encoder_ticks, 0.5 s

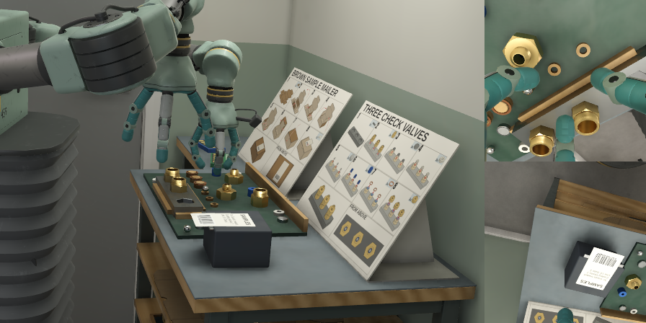R joints 104 35 -80 117 -115 125 131, 404 -135 256, 0 0 -100, 0 100 0, 142, tips 0 -82 147, 71 41 147, -71 41 147. L joints 87 57 -88 103 -127 109 -70, 482 331 100, 0 0 -100, 16 -99 0, 50, tips 0 33 146, 29 -17 147, -28 -16 146. Torso joints 329. Base. Camera 502 -1451 572, 2 97 -25, 100 0 7
3233,2449,1135,3380,737,3470,3537,142,0,-82,147,71,41,147,-71,41,147,3037,2702,1045,3221,607,3284,1254,50,0,33,146,29,-17,147,-28,-16,146,329,0,0,2048

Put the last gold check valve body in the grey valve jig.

3233,2449,1137,3382,738,3470,3539,142,0,-82,147,71,41,147,-71,41,147,3006,2541,1074,2881,582,3275,1452,50,0,32,146,29,-17,147,-28,-16,146,329,0,0,2048
